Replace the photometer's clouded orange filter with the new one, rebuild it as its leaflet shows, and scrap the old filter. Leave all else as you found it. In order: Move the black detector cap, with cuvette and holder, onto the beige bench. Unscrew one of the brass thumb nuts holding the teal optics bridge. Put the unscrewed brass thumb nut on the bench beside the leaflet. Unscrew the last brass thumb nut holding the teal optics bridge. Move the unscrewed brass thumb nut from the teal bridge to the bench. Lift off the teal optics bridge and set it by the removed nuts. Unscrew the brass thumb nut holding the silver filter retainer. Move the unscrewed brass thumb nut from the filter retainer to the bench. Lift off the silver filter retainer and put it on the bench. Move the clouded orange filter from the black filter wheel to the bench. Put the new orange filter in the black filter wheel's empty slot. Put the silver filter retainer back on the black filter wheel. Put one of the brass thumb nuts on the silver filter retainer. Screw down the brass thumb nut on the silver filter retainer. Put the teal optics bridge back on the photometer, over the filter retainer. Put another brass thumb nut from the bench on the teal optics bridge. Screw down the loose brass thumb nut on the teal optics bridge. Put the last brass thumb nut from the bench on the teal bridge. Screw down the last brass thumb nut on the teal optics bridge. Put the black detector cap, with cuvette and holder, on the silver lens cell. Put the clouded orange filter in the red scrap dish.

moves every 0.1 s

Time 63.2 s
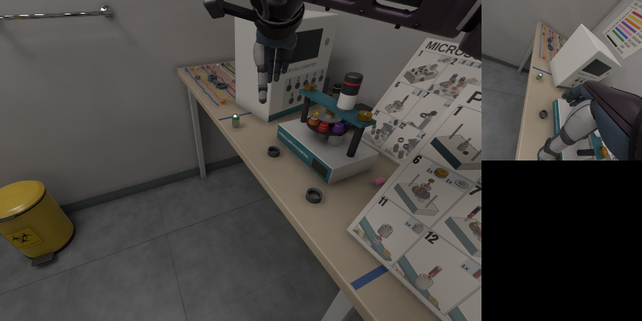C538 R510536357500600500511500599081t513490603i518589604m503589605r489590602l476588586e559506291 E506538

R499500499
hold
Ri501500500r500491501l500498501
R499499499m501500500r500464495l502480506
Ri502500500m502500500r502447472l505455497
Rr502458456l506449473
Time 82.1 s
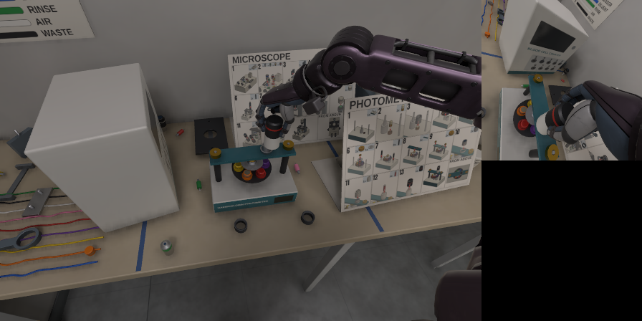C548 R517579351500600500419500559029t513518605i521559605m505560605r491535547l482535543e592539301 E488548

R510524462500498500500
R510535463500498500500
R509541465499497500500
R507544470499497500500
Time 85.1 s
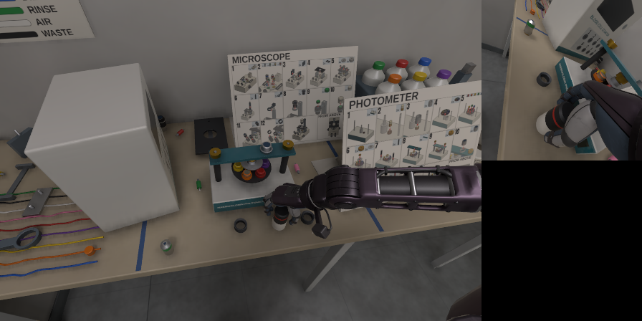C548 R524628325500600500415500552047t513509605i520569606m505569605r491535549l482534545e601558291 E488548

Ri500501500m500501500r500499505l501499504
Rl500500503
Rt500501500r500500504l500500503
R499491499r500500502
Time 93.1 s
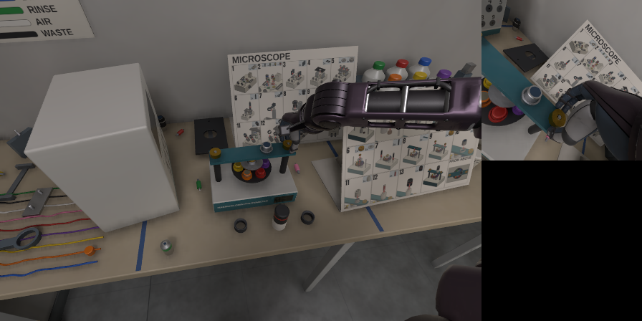C548 R529598359500600500477500597032t513517604i520561605m505562606r491535550l482533545e591536302 E488548

Rr501498503
Rr500499503
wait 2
Rr500501501
hold
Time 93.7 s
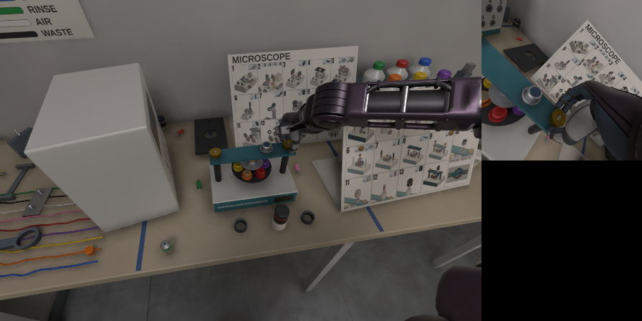C548 R529598359500600500477500597032t512517604i520562605m505562606r492533555l482533549e591536302 E488548

hold
R500499492
R499499486
R489499488
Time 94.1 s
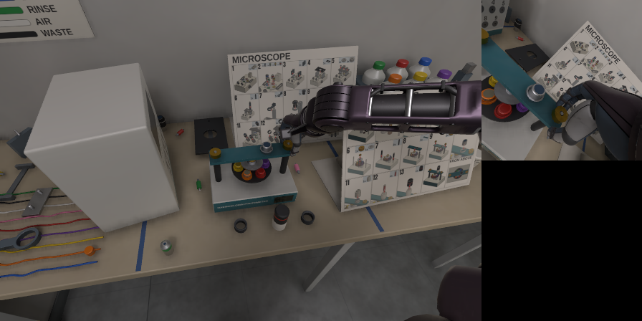C548 R529598356500600501477499597036t512517604i520564606m505567606r492534555l482533549e592536300 E488548

R479500493
R480500503499499500500m501493499
R490499513m500494499
R506499519m500499500
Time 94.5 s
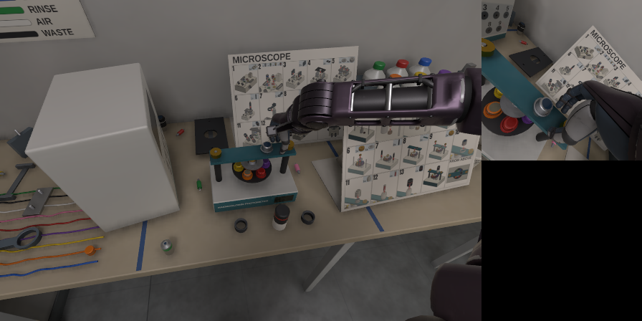C548 R523598358500600500476500597032t512517604i520562605m505561605r492534555l482533549e587535305 E488548

R518500519m500501500
R524500513
R527499506
R522500497t492508500
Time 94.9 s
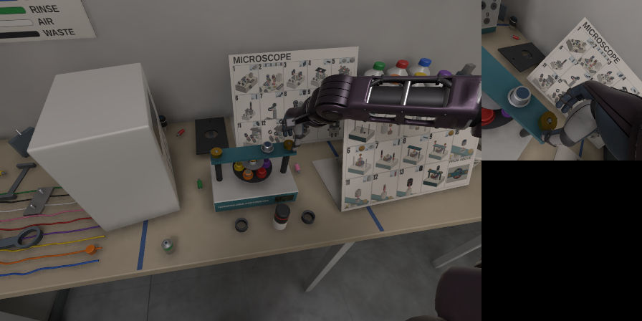C548 R534598364500600500477500597037t515512605i520562605m505562606r492534555l482533549e591537303 E488548

R510501488t491512500e512501488
R492500480t497503500e504497495
R479498478t499500500
R473499484
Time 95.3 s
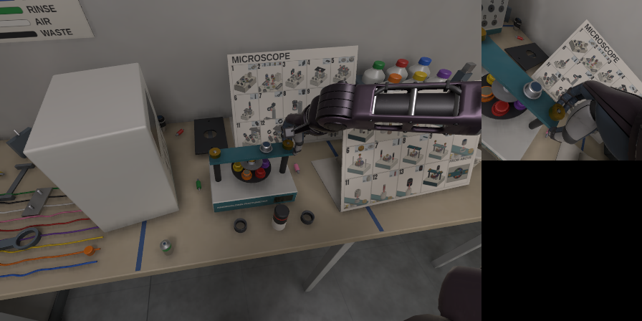C548 R531598357500600500477500597034t511518605i520566606m505563606r492534555l482533549e592537300 E488548

R473500492t501499500
R479500502i500497500m501494499
R491500513i500499500
R506500519
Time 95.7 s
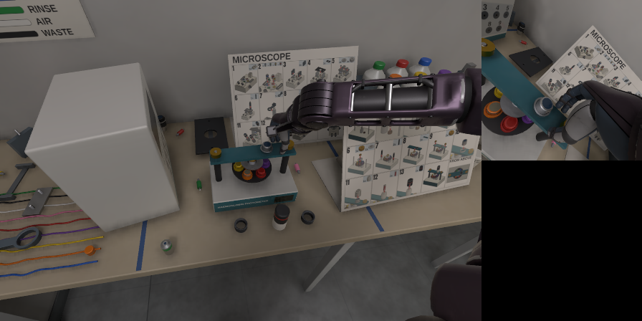C548 R524598359500600500476500597032t512517605i520561605m506562605r492534555l482533549e587536305 E488548

R518499520
R525499513e510500491
R527500506
R522500497t492508500
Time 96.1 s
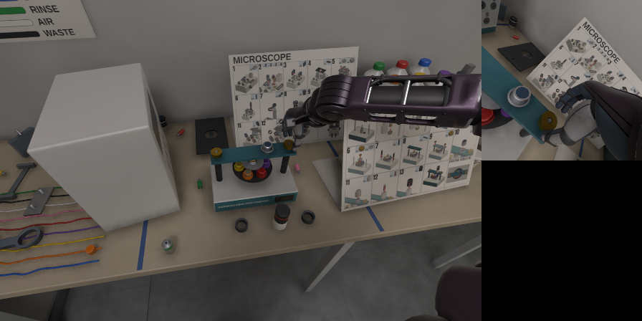C548 R534598364500600500477500597037t515512605i520561605m506561605r492534555l482533549e591536303 E488548

R510500488t492512499
R492500480t497504499
R479499478t499500500
R473499484
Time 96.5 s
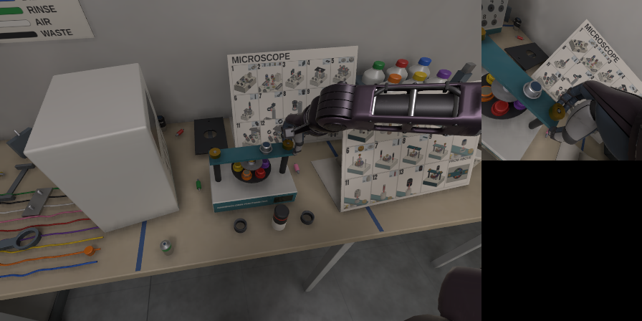C548 R530598356500600500477500597035t512518604i520566606m505565606r492534555l482533549e593537300 E488548

R472500492
R479500502
R491499512
R507499519
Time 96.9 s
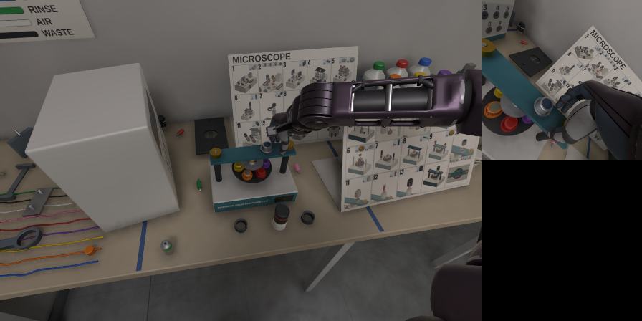C548 R523598358500600500476500597032t512517605i520562605m506562605r492534555l482533549e587536305 E488548

R518500520e503500497
R524500513e510500491
R527499506
R522500497t489509499
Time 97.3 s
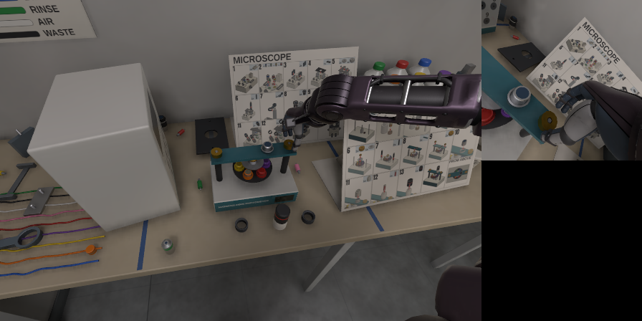C548 R534598364500600500477500597037t515512605i520562605m506561605r492534555l482533549e591536303 E488548

R510501488t491512498
R492500480t498503499
R479499478t501499500
R473499484
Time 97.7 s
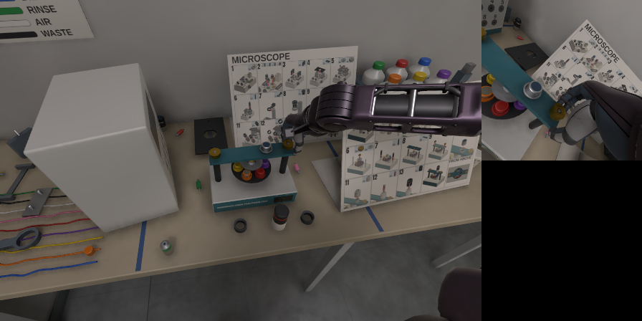C548 R531598357500600500477500597034t511518604i520566606m506563606r492534555l482533549e593537300 E488548

R473500492m500499500
R480500502m500494499e486494512
R491499513
R506499519
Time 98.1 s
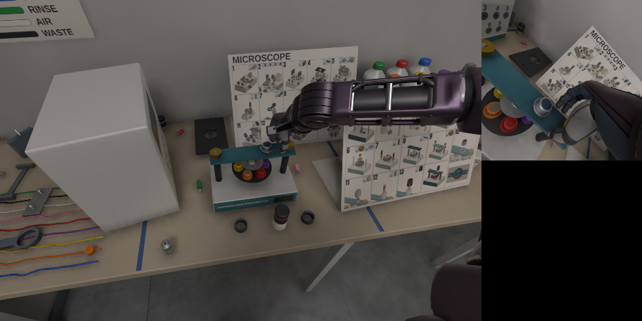C548 R523598359500600500476500597032t512517604i520562605m505561605r492534555l482533549e587535305 E488548

R518500519m500501500
R525500513m500501500
R527500506
R522500497t492509500
